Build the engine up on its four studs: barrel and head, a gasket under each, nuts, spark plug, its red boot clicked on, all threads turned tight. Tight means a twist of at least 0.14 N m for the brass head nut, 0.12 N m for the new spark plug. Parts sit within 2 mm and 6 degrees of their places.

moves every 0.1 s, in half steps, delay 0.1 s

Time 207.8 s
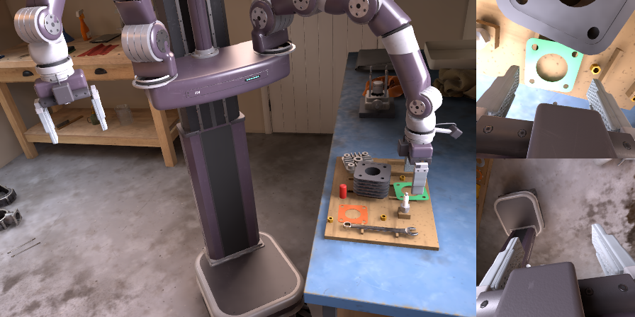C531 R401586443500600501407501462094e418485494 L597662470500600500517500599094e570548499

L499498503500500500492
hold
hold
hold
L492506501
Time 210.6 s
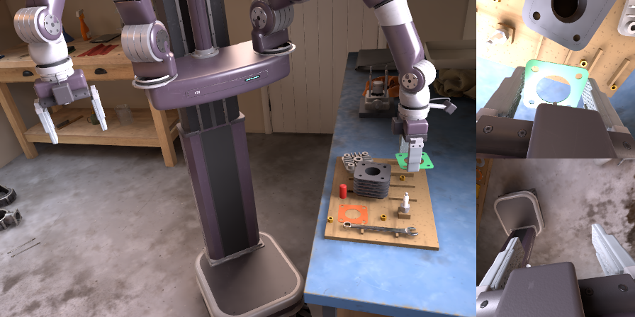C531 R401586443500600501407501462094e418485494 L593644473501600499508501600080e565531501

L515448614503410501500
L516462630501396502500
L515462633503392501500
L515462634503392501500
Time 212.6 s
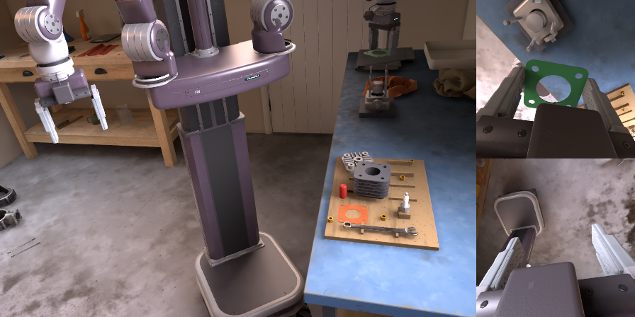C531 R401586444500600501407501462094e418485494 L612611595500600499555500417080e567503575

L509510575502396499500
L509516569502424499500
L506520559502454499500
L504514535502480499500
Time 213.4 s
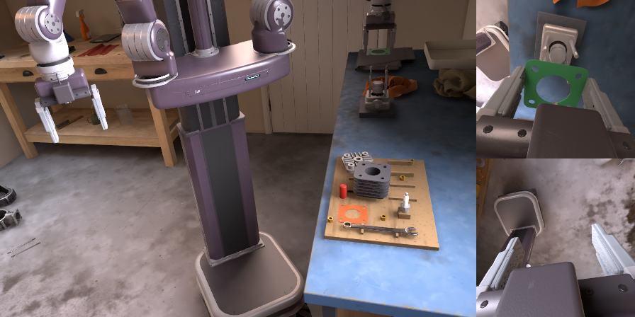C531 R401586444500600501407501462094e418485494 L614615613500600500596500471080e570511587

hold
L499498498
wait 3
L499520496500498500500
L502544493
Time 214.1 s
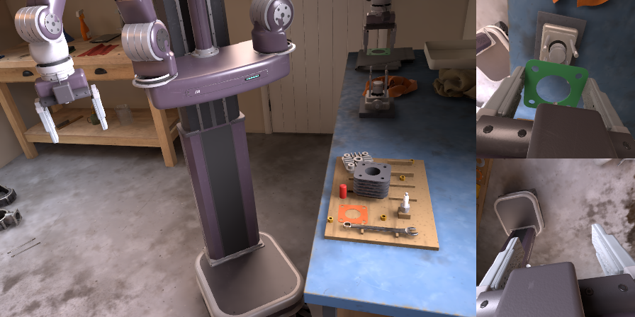C531 R401586444500600501407501462094e418485494 L614616612500600500596500471080e570511587

L504560492
L504562492
L502550495
L501532497
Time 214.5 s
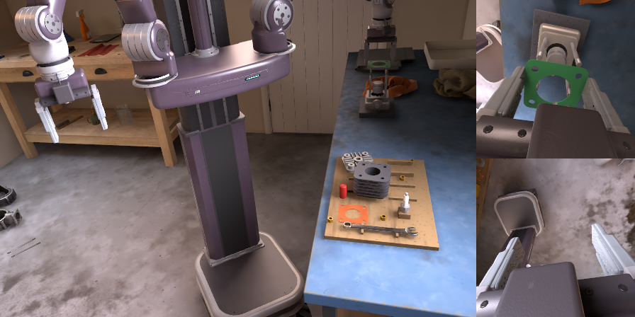C531 R401586444500600501407501462094e418485494 L615628611499600500596501472080e574518588

hold
L497502497499500498514
hold
hold
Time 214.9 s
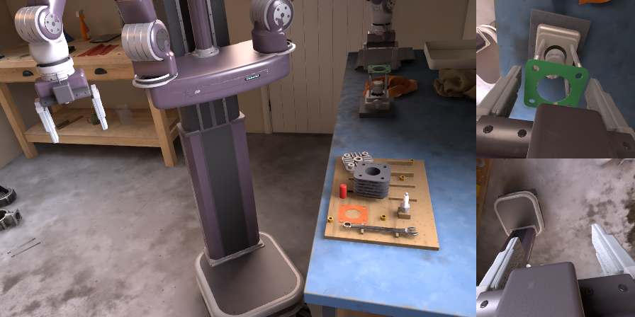C531 R401586444500600501407501462094e418485494 L615631611500600500596500472094e576521589

hold
L498496501
L499478498504500494500
L501462496510500486500
L503464490515500471500
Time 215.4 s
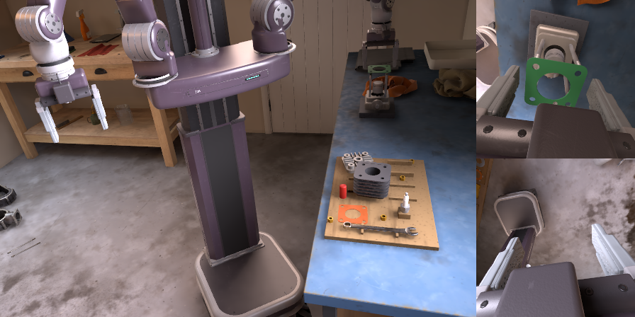C531 R401586444500600501407500462094e418485494 L616629611503600502596497472094e575519588

L502476489522500460500
L500486489522498467500
L499490492518498479500
L503494490514500486500
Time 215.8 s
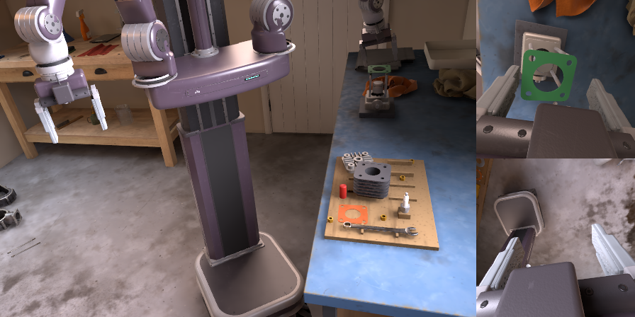C531 R401586444500600501407501462094e418485494 L616624609526595515593480471094e569511583

L503496490514500486500
L497496491516500486500
Re499500498 L489500487522496496500e441546447
Re499498498 L483502487535492515500e471548440
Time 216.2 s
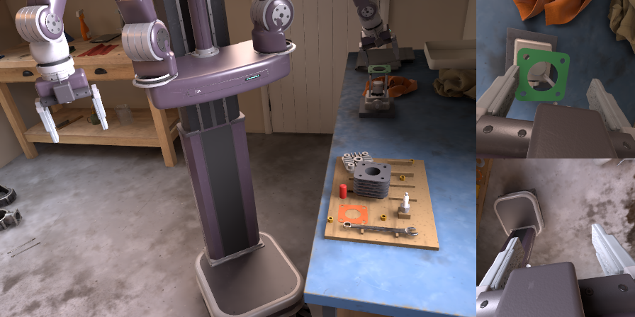C531 R401586444500600501407500462094e418485494 L617623607535590526591474468094e560515576

L483502489543488527500
L486500490538488525500
L489502493527492518500
hold
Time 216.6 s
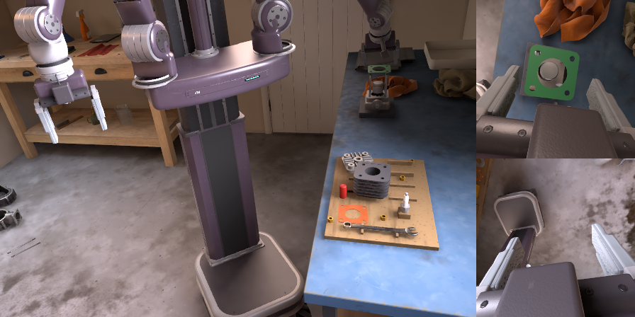C531 R401586443500600501407501462094e418485494 L614623605519583552596496471094e557524565

L496500499503498503500
hold
hold
L498514501500500500497
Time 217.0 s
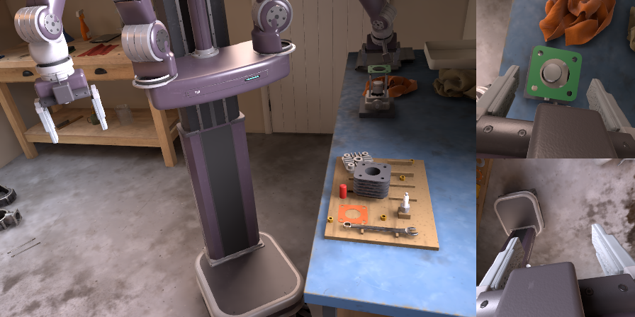C531 R401586444500600501407501462094e418485494 L613623604516582555596499472094e558525563

L500528500501500502500
L500530500
L500524500
L498512501
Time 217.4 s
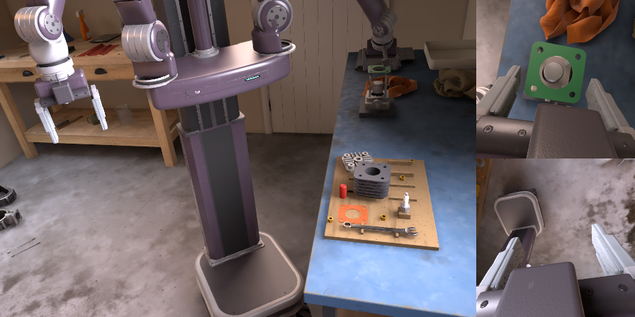C531 R401586444500600501407501462094e418485494 L614629604516582555596501472091e560529563

hold
hold
hold
L500500500500500500486
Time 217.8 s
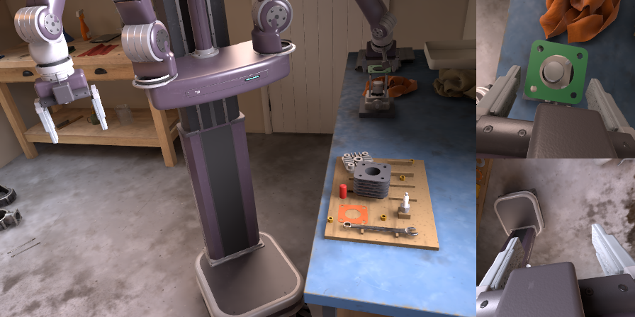C531 R401586444500600501407501462094e418485494 L613630605516582555596500472091e560530564

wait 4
L498498501500500500496
hold
hold
L501480508
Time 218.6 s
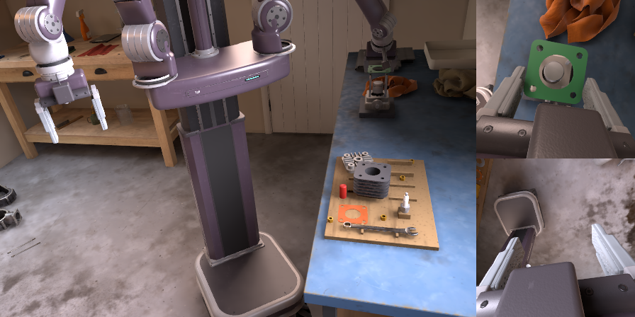C531 R401586444500600501407501462094e418485494 L613630605516582555596500472080e560530564

L503464514
L501470510501500502500
L499488504
hold
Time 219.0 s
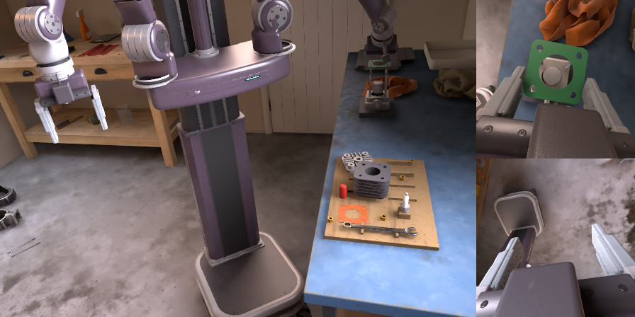C531 R401586444500600501407501462094e418485494 L614625606515582555596501472080e559527564

hold
hold
hold
L497514499499500498500
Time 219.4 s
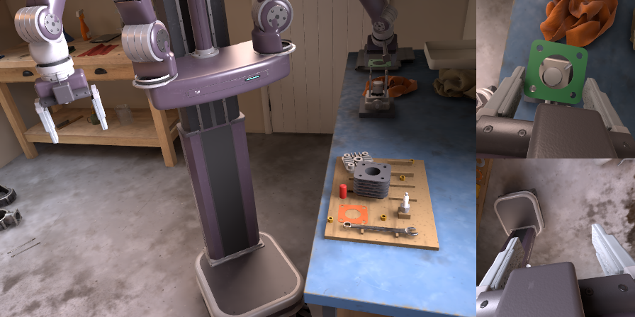C531 R401586444500600501407501462094e418485494 L614625607515582555596501472080e560527564

L497530499
L498530501499500498500
L500518500
L500506500
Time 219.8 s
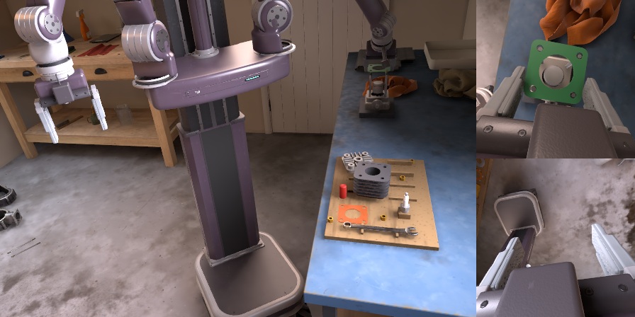C531 R401586444500600501407501462094e418485494 L614630607516582555596500472080e561530565

hold
hold
L497520499
L499546498
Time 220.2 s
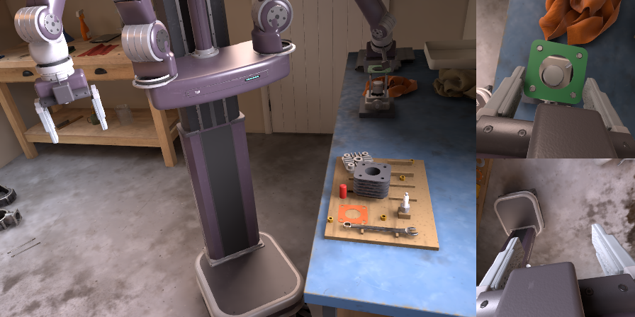C531 R401586444500600501407501462094e418485494 L614631606516582555596500472080e561531565

L500562500
L500568500
L500568500
L497564499
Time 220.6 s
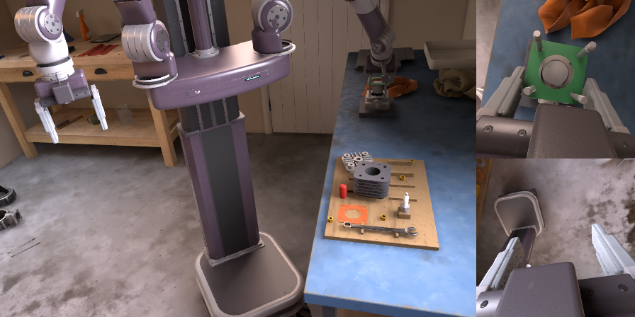C531 R401586444500600501407501462094e418485494 L614644606515582555596500472080e564540565

L497550499
L497534499
L497518499
hold
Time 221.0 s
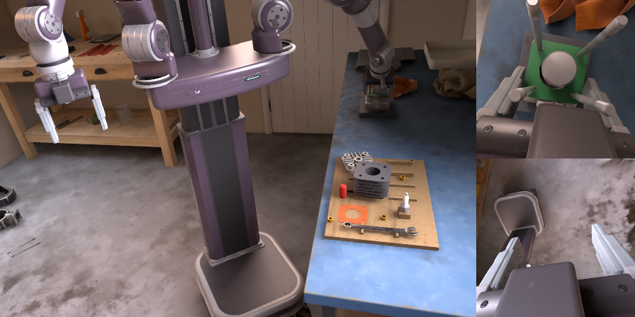C531 R401586444500600501407501462094e418485494 L614654606516582555596500472080e566550566

L500498500
hold
L500498500500500500510
hold
hold
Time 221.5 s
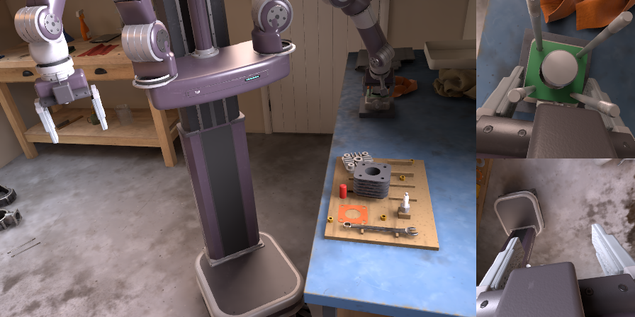C531 R401586444500600501407501462094e418485494 L614655606516582555596500472090e566550566

hold
L498492501
L498464501
L498432501
L498402501
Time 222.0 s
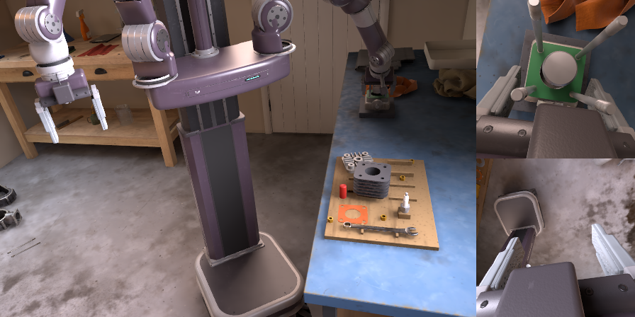C531 R401586444500600501407501462094e418485494 L614652606516582555596500472090e565548566

L498388501497500499500
L503406503483504489500
L508436504469508479500
L508464506466508480500
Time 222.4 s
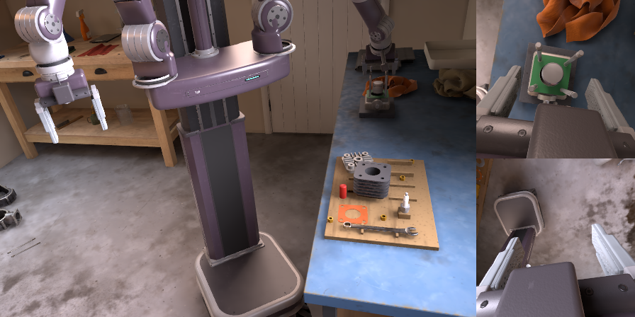C531 R401586443500600501407500462094e418485494 L614632606520584551595495471090e559531566

L506480506468508486500
L508486504471506489500
L508484506473506490504
L506486506478502499500
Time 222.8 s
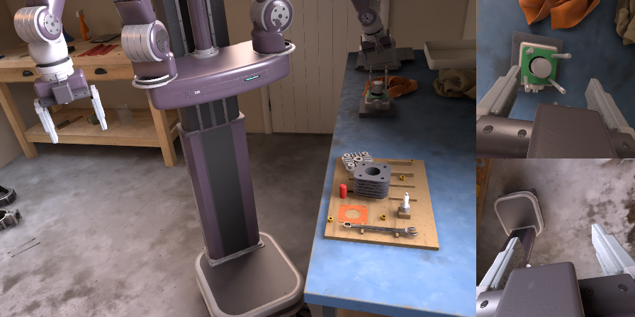C531 R401586444500600501407501462094e418485494 L616626607532590528592477468090e558519573

L500492506486500509500
L498494507492500513500
L498494505492500513500
L496494501490500514500
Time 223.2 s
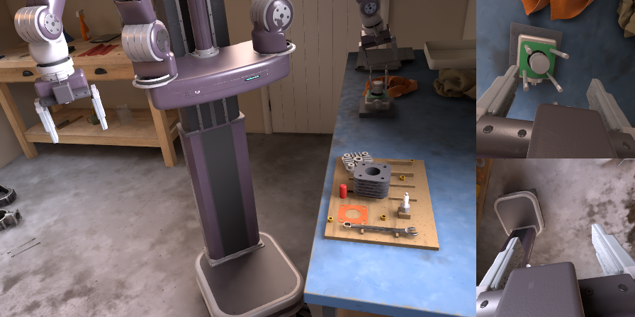C531 R401586444500600501407501462094e418485493 L616625609529594518593477470094e569510583

L497492499489500512500
L498490501491502512500
L498492501491502512500
L498494501489500517500
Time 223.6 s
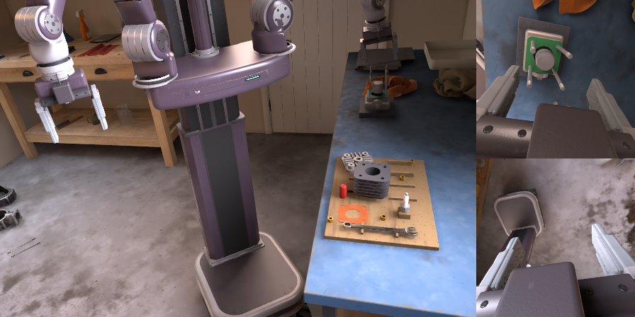C531 R401586444500600501407501462094e418485494 L616624609519598511595484471094e571509585

L497490503486500526500
L493490505485500529500
L495492504490498519500
hold
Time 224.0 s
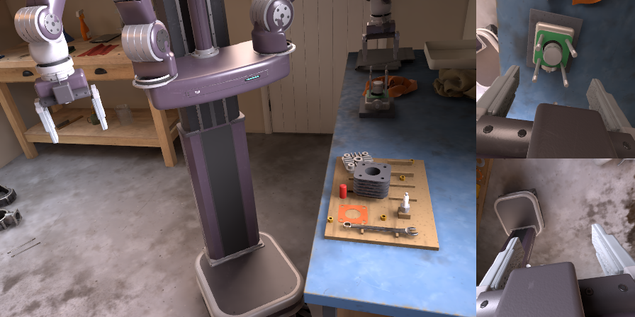C531 R401586444500600501407501462094e418485494 L615622609503600502596498472094e573513586

hold
L489496470500502500500
L480494437500504500500
L469494407500504500500
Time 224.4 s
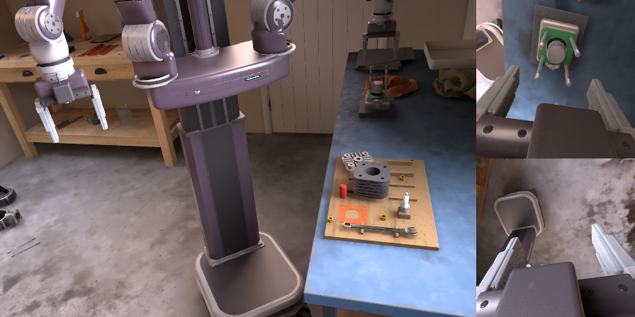C531 R401586444500600501407501462094e418485494 L614622608500600500596500472094e573513586

L463494388500504500500
L459496377500504500500
L460502374500504500500
L460510374
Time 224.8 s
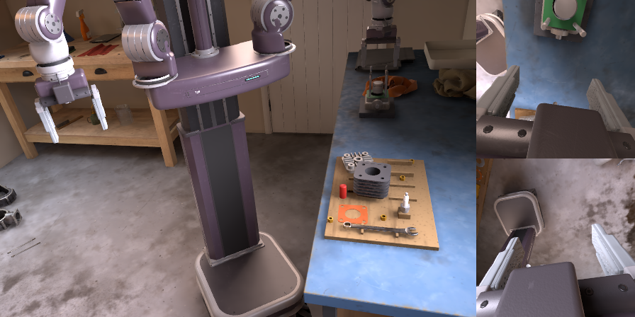C531 R401586444500600501407500462094e418485494 L607621586500600500595500469094e572505574

L459514377498504501500
L459516379
L459518379
L459520377498502501500
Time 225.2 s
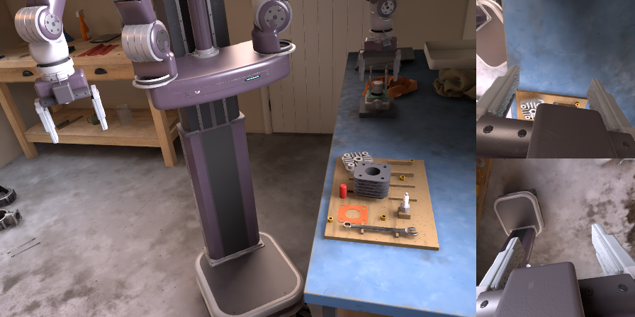C531 R401586444500600501407500462094e418485494 L599624560500600501594500467094e572502558

L461520376498504501500
L461520376
L461518378497504499500
L461518378
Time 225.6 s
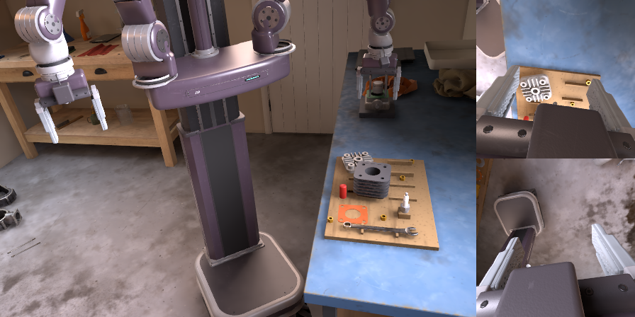C531 R401586443500600501407500462094e418485494 L590629534500600501594501466094e571504539

L461520376498502501500
L461520376498502501500
L461520376
L461518378497504499500
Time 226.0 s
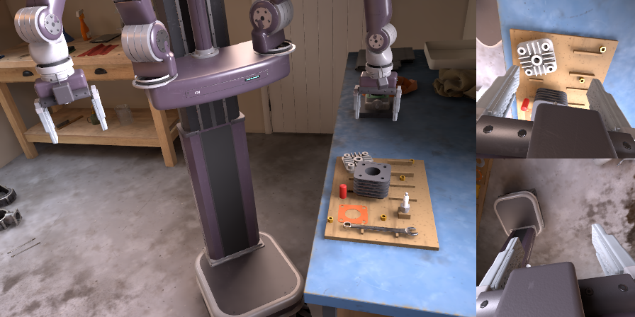C531 R401586443500600501407500462094e418485494 L582633509500600501593500464094e565509519

L462522380
L465532389496504501500
L469546405
L478552431
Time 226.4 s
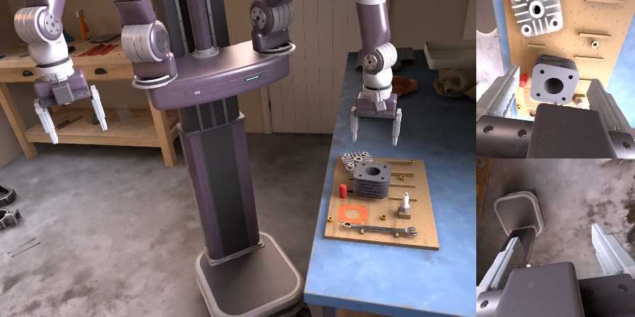C531 R401586443500600501407501462094e418485494 L574638484500600501592500462094e558516503

L487548456498502501500
L495530479
hold
L500500500497500499500
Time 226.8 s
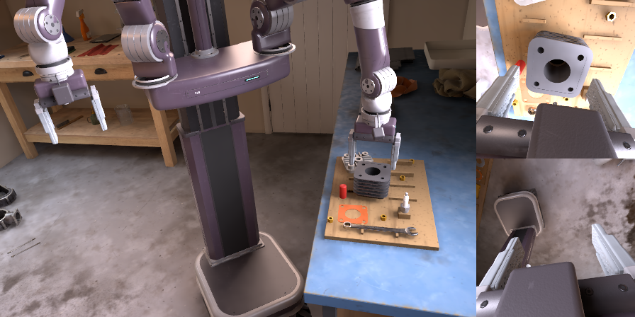C531 R401586443500600501407501462094e418485494 L570648473500600501592501460094e555525495

hold
hold
hold
hold
L501498504
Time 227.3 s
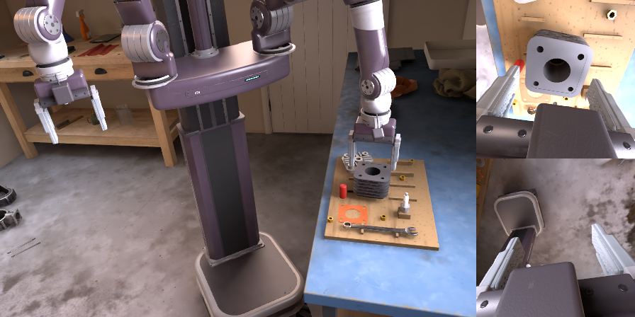C531 R401586443500600501407501462094e418485494 L570648473500600500592500460094e555526495

hold
hold
L499500504
hold
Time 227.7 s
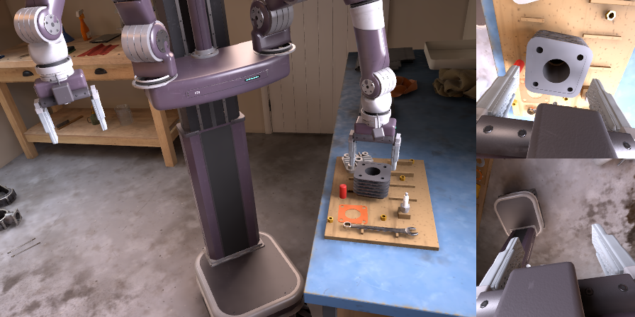C531 R401586443500600501407501462094e418485494 L570648473500600500592500460094e556525495

hold
L501520504
L504540505500502500500
L504546505
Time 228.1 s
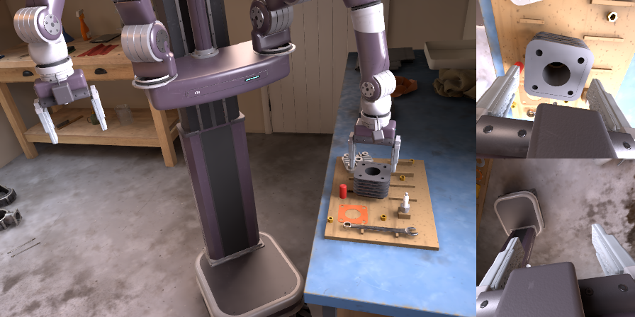C531 R401586443500600501407501462094e418485494 L570651474500600500592500460094e556527495

L501536504
L499520503
L499506503
hold
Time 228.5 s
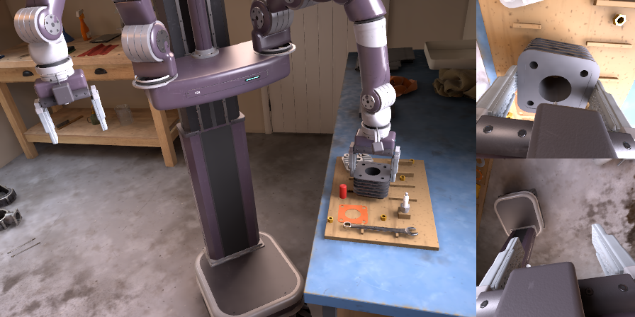C531 R401586443500600501407501462094e418485494 L571658474500600500592500460094e558534493

hold
L500498500498500501460
L500498500500500500460
L501498502500500500460
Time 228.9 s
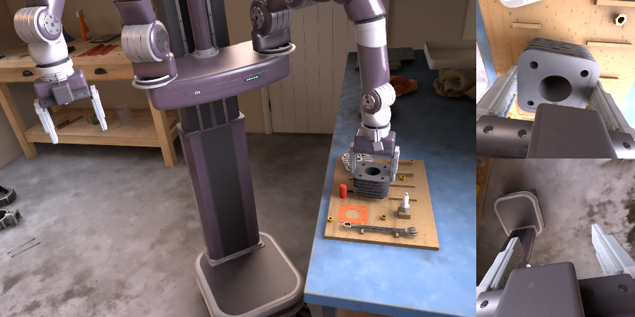C531 R401586443500600501407501462094e418485494 L571657474500600500592500460089e558534493

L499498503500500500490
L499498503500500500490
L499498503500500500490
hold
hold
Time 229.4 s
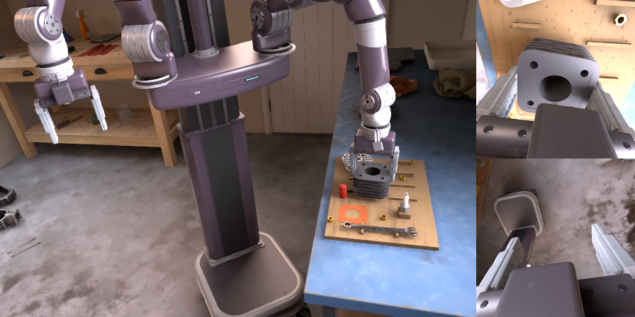C531 R401586443500600501407501462094e418485494 L571657474500600500592500460090e558534493

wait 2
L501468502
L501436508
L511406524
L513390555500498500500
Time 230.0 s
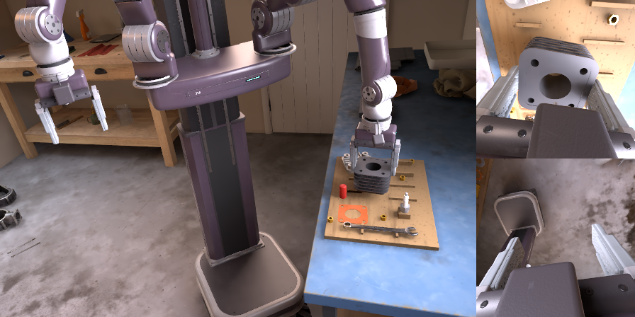C531 R401586443500600501407501462094e418485494 L571650475500600500592500460090e557529494

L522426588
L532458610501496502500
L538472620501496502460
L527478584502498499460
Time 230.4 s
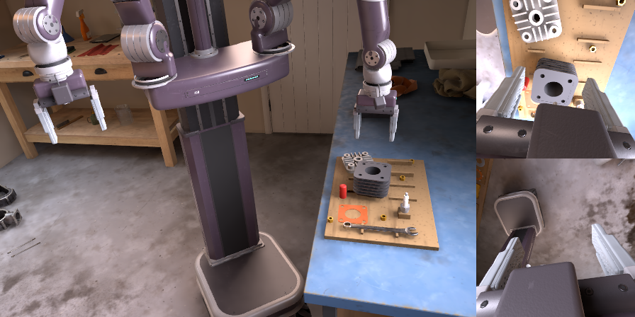C531 R401586443501600501407501462094e418485494 L577636493500600499592500462080e560513508

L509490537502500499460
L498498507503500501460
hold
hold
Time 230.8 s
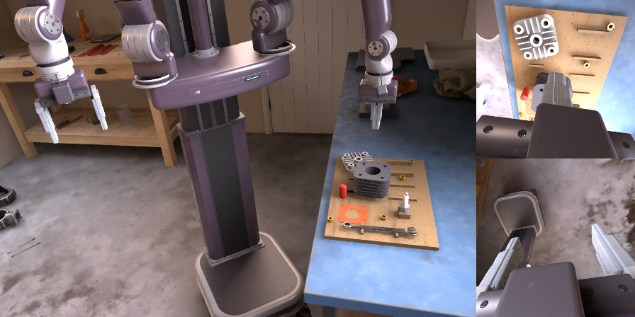C531 R401586443500600501407501462094e418485494 L579634500500600499592500462000e563510515

hold
L497502499500500500540
L491514474500502500540
L480530443500504500540
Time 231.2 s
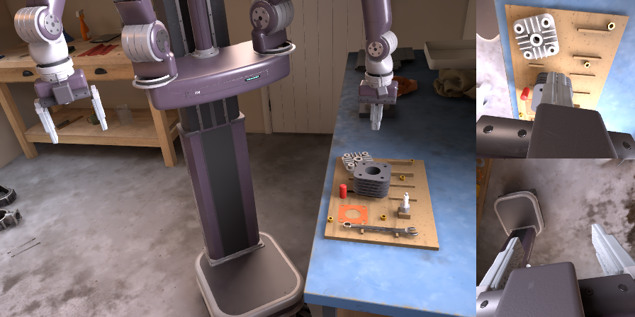C531 R401586443500600501407501462094e418485494 L579634499500600500592500462016e563510514

L473544416500504500540
L469552405499504498540
L471548413499504498525
L476536432498504501500
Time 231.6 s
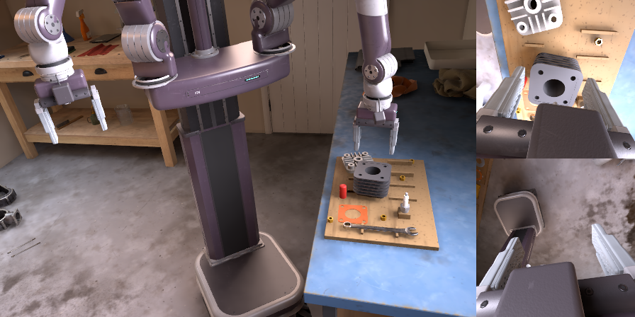C531 R401586443500600501407501462094e418485494 L573644482500600501591500459093e559520502

L487518462
hold
L500498500497500499500
hold
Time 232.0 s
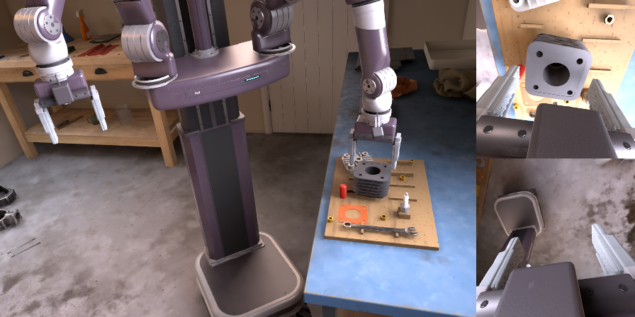C531 R401586443500600501407501462094e418485494 L571648475500600500591500458094e557526496

hold
L499520498
L501540497
L500544500
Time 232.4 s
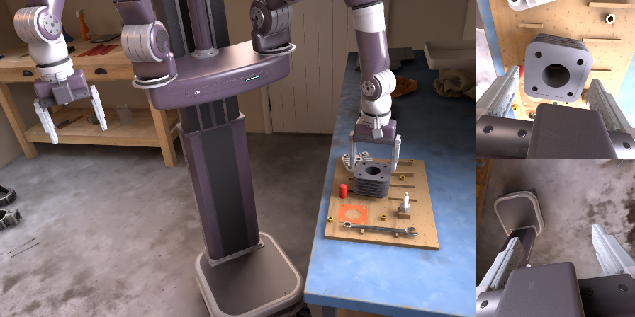C531 R401586443500600501407501462094e418485494 L571651475500600500591500458094e557527495

L502536499
L501520502
L499506503
hold
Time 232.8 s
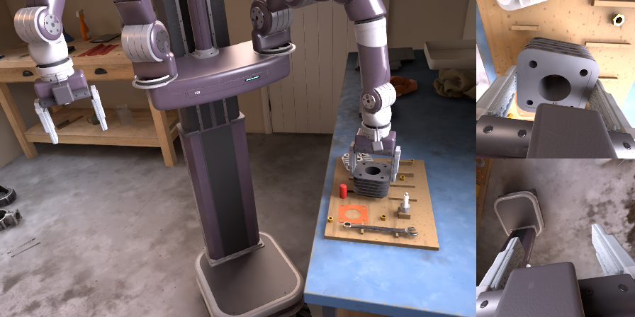C531 R401586443500600501407501462094e418485494 L571657474500600500591500458094e558534493

hold
L501498502500500500460
L501498502500500500460
L501498502500500500490
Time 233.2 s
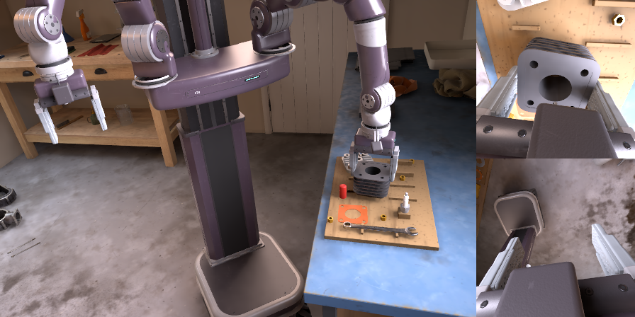C531 R401586443500600501407501462094e418485494 L571657474500600500591500458089e558534493

L501498502500500500490
L501498502500500500490
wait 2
L501468502
L502438506
L511406524
